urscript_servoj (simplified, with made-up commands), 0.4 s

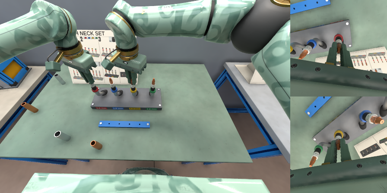R joints 113 0 -100 80 -106 100 71, 474 64 190, 0 0 -100, 40 92 0, 10. L joints 96 51 -78 110 134 -124 -103, 473 244 192, 0 1 -100, 42 91 0, 10. Torso joints 282. Base. Camera 163 2 507, 59 1 -81, 2 -100 0
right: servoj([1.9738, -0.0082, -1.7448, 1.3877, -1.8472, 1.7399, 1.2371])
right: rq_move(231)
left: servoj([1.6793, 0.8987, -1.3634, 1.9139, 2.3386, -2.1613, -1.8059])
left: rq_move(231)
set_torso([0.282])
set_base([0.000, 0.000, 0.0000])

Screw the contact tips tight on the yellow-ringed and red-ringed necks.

right: servoj([1.9733, -0.0082, -1.7451, 1.3881, -1.8473, 1.7385, 1.2365])
right: rq_move(255)
left: servoj([1.5911, 0.8843, -1.2516, 1.9189, 2.3572, -2.2566, -2.3006])
left: rq_move(254)
